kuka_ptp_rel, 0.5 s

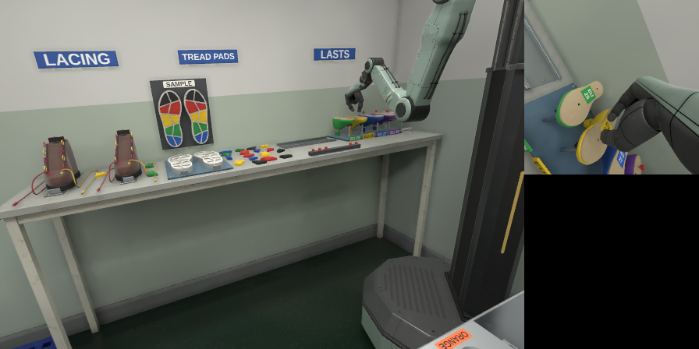R joints 59 15 115 2 -84 -34, 386 -494 980, -14 -36 -92, 86 -51 7, 9, tips 20 36 149, 21 76 150, 8 53 89, -13 49 79. Torso joints 671. Base. Camera 293 1084 1111, 38 -87 -31, -92 -38 -7

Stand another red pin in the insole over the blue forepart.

PTP_REL {A1 -17.29, A2 -10.97, A3 11.62, A4 -13.37, A5 -2.25, A6 14.52}
GRIP(8.5)
